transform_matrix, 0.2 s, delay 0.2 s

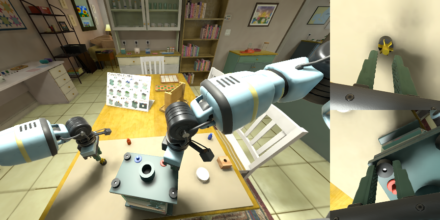R 361 -60 226, 0 0 -100, -90 43 0, 25. L 495 304 87, 0 0 -100, -97 -25 0, 24. Base. Camera 172 -7 619, 78 -7 -62, -9 -100 0
right matrix: -0.434 -0.901 0.004 0.361 -0.901 0.434 0.003 -0.060 -0.005 -0.003 -1.000 0.226; gripper: 0.025
left matrix: 0.254 -0.967 0.002 0.495 -0.967 -0.254 0.003 0.304 -0.003 -0.003 -1.000 0.087; gripper: 0.024
base: 0.000 0.000 0.000

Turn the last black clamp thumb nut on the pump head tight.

right matrix: -0.955 -0.297 -0.001 0.360 -0.297 0.955 -0.003 -0.061 0.002 -0.003 -1.000 0.226; gripper: 0.020
left matrix: 0.254 -0.967 0.002 0.495 -0.967 -0.254 0.004 0.304 -0.003 -0.003 -1.000 0.088
